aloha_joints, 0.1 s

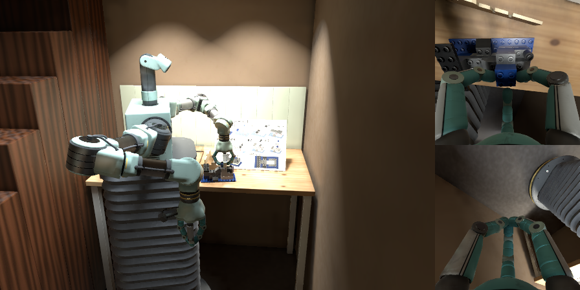R joints 68 124 -82 134 -115 87 83, 148 -519 170, 1 -1 -100, 14 99 0, 0, tips 0 -6 146, 7 6 146, -6 6 147. L joints 83 55 -101 128 -133 94 70, 376 243 80, 1 0 -100, 91 41 1, 31, tips 0 23 133, 23 -15 133, -18 -10 130. Torso joints 408. Base. Camera 107 -1402 810, 13 93 -34, 99 -14 -1
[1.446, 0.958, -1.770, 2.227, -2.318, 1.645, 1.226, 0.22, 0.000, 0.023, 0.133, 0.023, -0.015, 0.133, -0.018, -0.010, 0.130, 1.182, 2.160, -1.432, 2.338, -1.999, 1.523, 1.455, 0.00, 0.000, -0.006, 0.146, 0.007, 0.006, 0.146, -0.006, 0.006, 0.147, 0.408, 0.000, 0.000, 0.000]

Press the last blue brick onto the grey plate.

[1.443, 0.959, -1.770, 2.236, -2.323, 1.646, 1.234, 0.11, 0.000, 0.018, 0.131, 0.019, -0.009, 0.131, -0.018, -0.010, 0.130, 1.182, 2.161, -1.432, 2.338, -1.999, 1.523, 1.455, 0.00, 0.000, -0.002, 0.145, 0.002, 0.004, 0.144, -0.002, 0.002, 0.145, 0.408, 0.000, 0.000, 0.000]
